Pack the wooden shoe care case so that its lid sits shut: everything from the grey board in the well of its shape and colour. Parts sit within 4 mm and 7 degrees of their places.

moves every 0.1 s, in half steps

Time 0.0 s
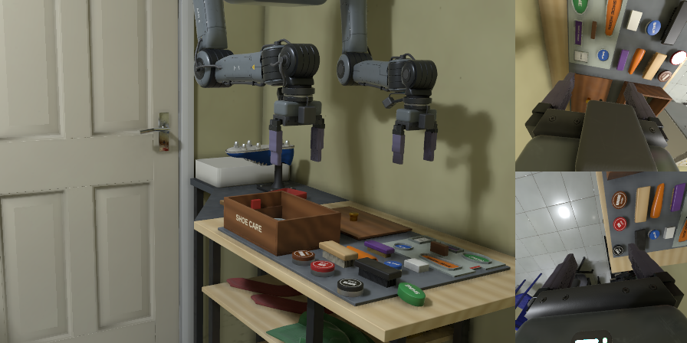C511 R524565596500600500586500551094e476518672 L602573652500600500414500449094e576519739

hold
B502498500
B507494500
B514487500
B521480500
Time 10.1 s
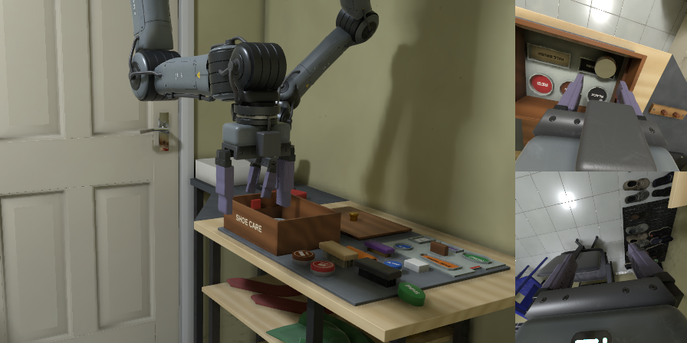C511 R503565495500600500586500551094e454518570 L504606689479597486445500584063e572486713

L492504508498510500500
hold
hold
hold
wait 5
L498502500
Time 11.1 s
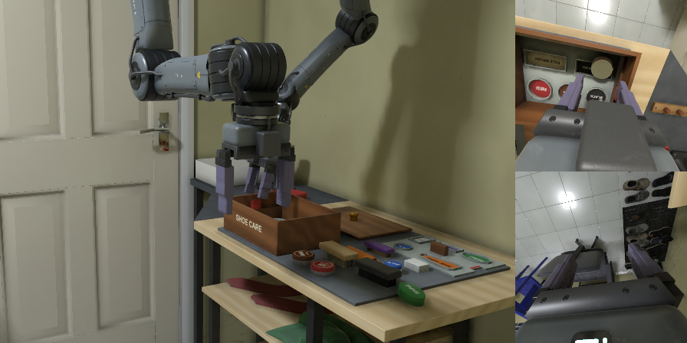C511 R503565495500600500586500551094e454518570 L503606690478597487449500586063e571486713

L496514499499500502500
L493530498499500504500
L490552492
L483566490
L483562490
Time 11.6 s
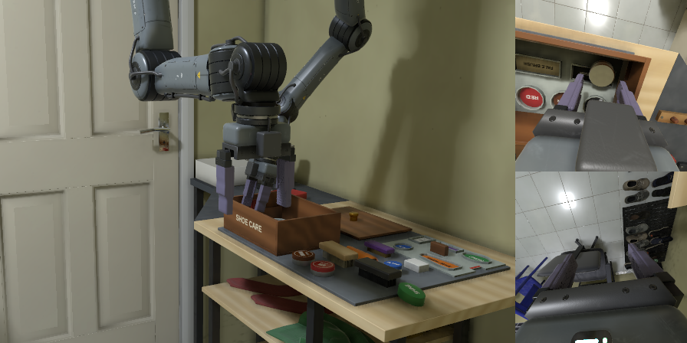C511 R503565495500600500586500551094e454518570 L500617688476596486449500586063e565492709

L488548495
L493530498
L497516497
L500506498
L500502500
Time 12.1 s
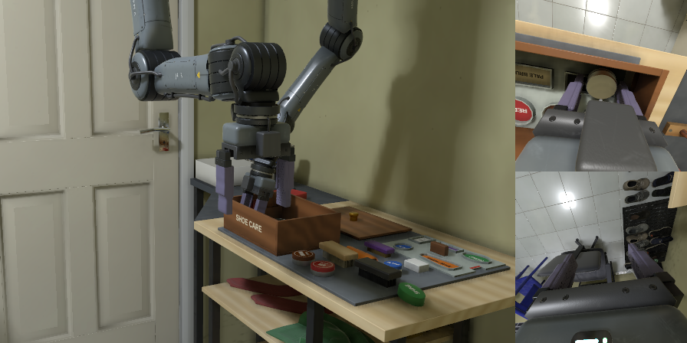C511 R503565495500600500586500551094e454518570 L498625687476596486449500586063e560497705

hold
L500500500500500500479
hold
hold
hold
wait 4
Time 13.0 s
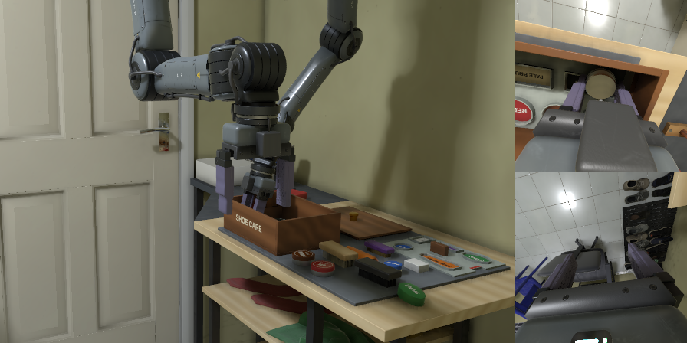C511 R503565495500600500586500551094e454518570 L498625687476596486449500586053e560497705

R502500508498498499484 L500484500
R505502519495498495500 L500464500
R510504539491496490500 L500436502
R512504557488494485500 L505416497500498500500
R517506574484490479500 L515408486505490495500
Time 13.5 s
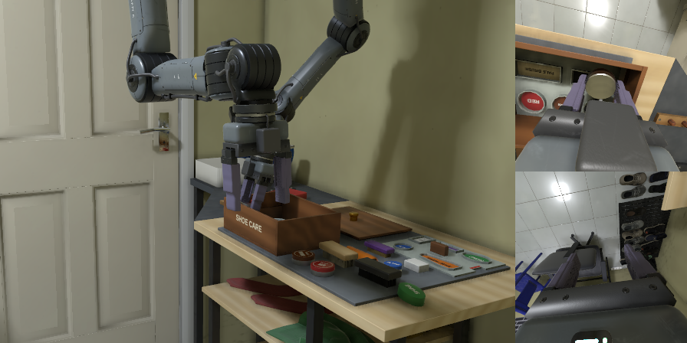C511 R504565503508600494584497554078e450520581 L499612687476596487449499586053e566490711

R520508588480488476500 L525410469508484492500
R520506596477488473500 L537422451510482489500
R521504600476488471500 L548434438510480489500e532480502
R523504599477488473500 L554444428510480489500
R526504601477488473500 L557450424509480487500
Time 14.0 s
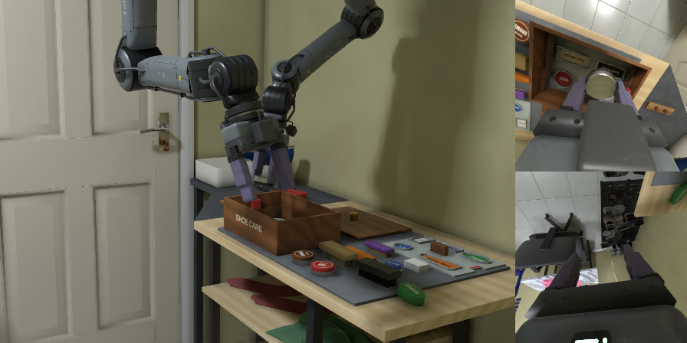C511 R510567529534591476576489564078e435515613 L510591673487599493435497576053e576482714

R524502601476488471500 L557456424509478487500
R524502603476488471500 L557458426509480487500
R524502603476486471500 L559460423507480488500
R524502601476486471500 L559462423507480488500
R524500603476488471500 L556464422504480493500
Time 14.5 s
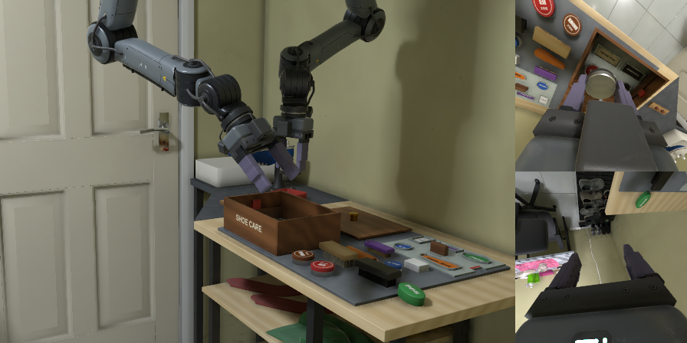C511 R516567558560571464563486576078e417500633 L526579652499600500421499561053e576486711

R526500603476488471500 L556464420501480498500
R529500604476488471500 L558466419500480498500
R526500603476488471500 L557470417500480498500
R526498603476488471500e490488509 L557472417500478500500
R528498602476486471500e500498502 L558476419498478500500
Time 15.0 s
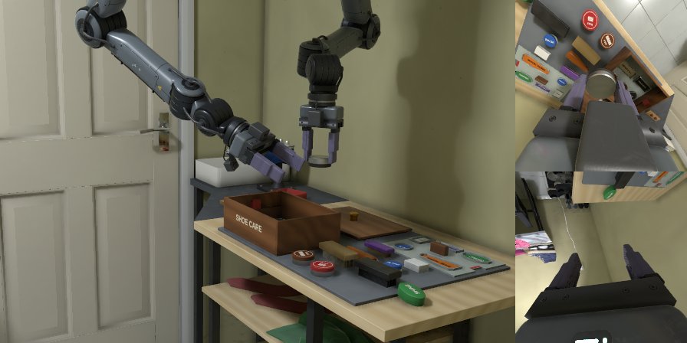C511 R523567587580543459550488586078e410492639 L543570630500600501410499544053e570492708

R533498603477486473500e509510494 L553482427500482500500
R538498600477488473500 L549488434500486498500
R545498594477488473500 L539494451500492498500
R546498585479488474500 L521498470500496500500
R549498562482490478500 L509500485
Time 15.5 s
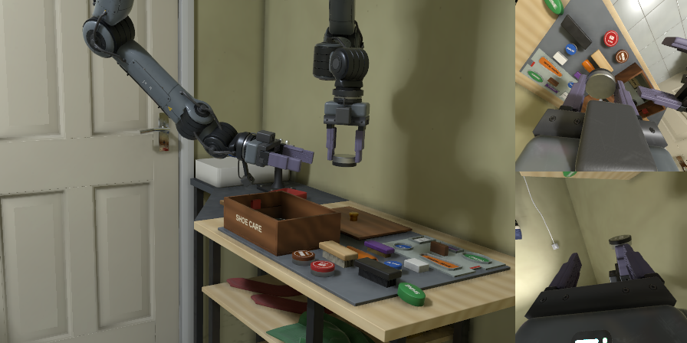C511 R533567614592512463537496593078e417498635 L554567615500600500406499533053e560501700

R549496537485492483500
R539496515491494488500
R523500502494496493500
R510500498
hold
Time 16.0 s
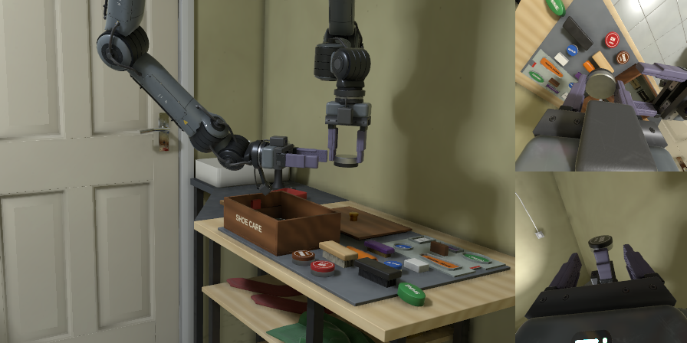C511 R541567619594500467533500594078e425504631 L554567614500600500406500533053e560501700

hold
R500500500
R504500499500500500492
R519498493
R534498487
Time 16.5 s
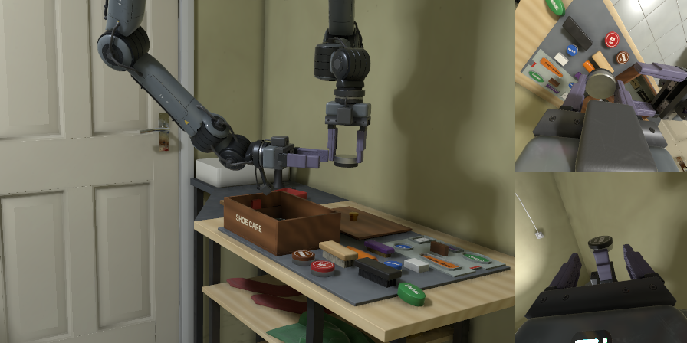C511 R543566619594500467533500594078e426504631 L554567614500600500406500533053e560501700

R549498481
R554500478
R549500481
R540500486
R527502491
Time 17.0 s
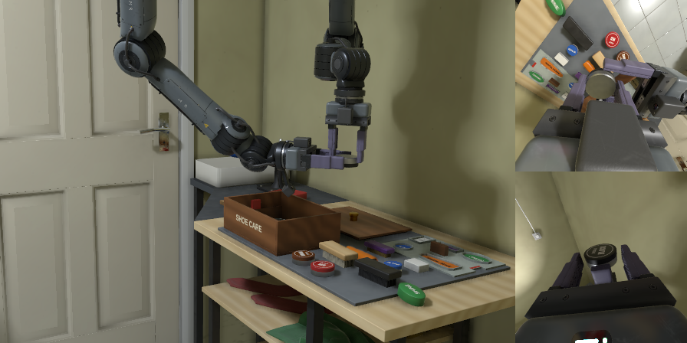C511 R556566614594500467533500594070e435508628 L554567614500600500406500533053e560501700

R517500494
hold
hold
R500500500502500500472
hold
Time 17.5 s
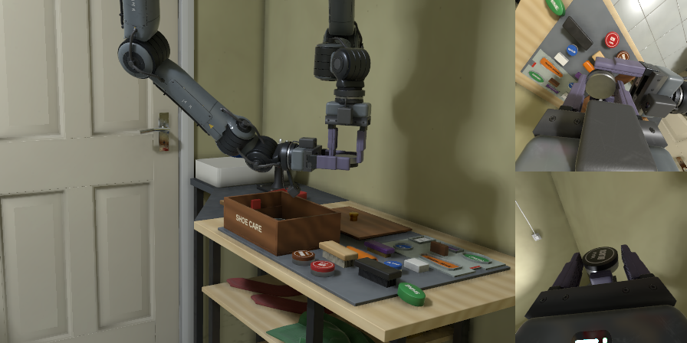C511 R558566613594500467533500594070e437508628 L554567614500600500406500533053e560501700

hold
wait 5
L500500500500500500519
hold
hold
hold
